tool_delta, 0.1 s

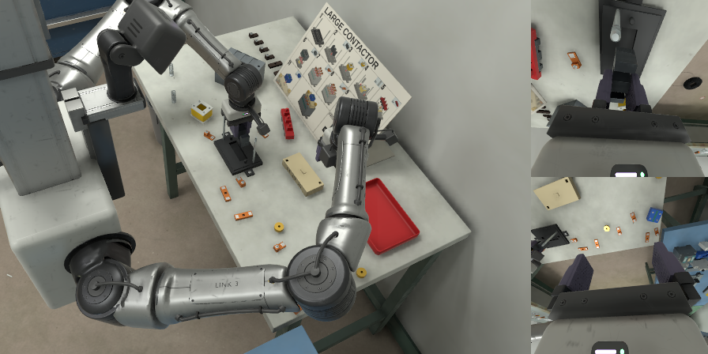R 234 885 667, 0 100 0, 45 0 -89, 94. L 28 1095 960, 0 100 0, -91 0 -42, 24. Base. Camera 1188, 7 81 59, 100 -9 0

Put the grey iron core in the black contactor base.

R500500500 L512507524500500495490 B500500500
